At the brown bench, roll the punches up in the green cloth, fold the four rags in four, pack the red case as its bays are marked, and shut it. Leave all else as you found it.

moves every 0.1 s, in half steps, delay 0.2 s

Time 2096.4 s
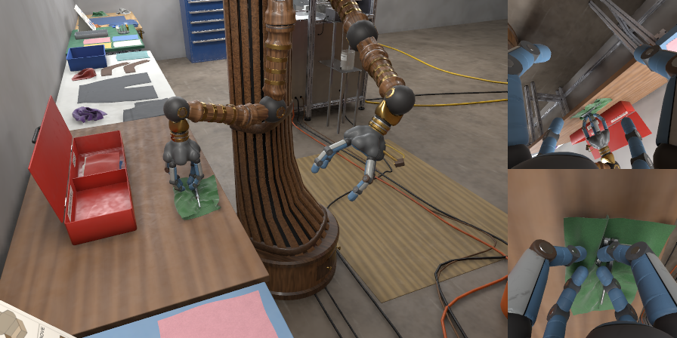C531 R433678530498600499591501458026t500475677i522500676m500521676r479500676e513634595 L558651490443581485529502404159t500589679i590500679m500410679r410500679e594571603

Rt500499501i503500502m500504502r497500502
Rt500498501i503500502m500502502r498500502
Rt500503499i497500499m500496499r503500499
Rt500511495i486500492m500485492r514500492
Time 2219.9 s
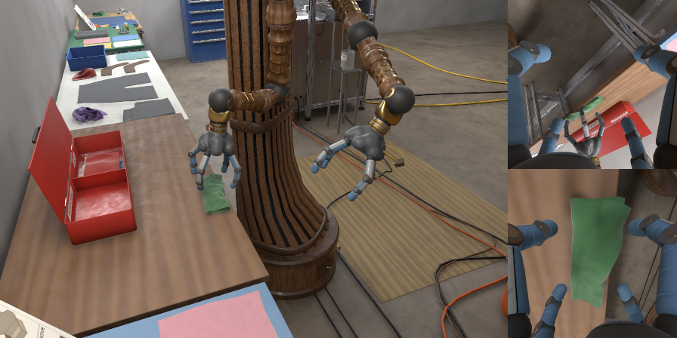C531 R457673535483598494590512457138t500422679i579500679m500579679r420500679e520630627 L558651490443581485529502404159t500589679i590500679m500410679r410500679e594570603

R495498502501502498500t500502500i496500500m500496500r504500500
R495498502501502498500i495500500m500495500r505500500
R497498503500504496500t500504500i495500500m500495500r505500500
R497498503t500504500i495500500m500495500r505500500
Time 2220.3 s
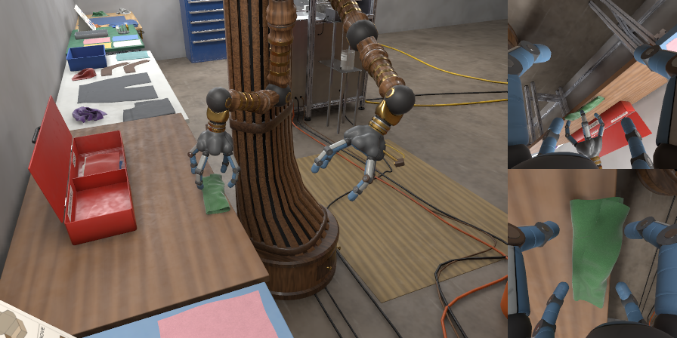C531 R457673535485599495589512455129t500425679i573500679m500573679r427500679e520630625 L558651490443581485529502404159t500589679i590500679m500410679r410500679e594570603

R496498505501504498500t500504500i495500500m500495500r505500500
R494498504t500505500i495500500m500495500r505500500
R495498502501504498500t500505500i495500500m500495500r505500500
Rt500505500i495500500m500495500r505500500
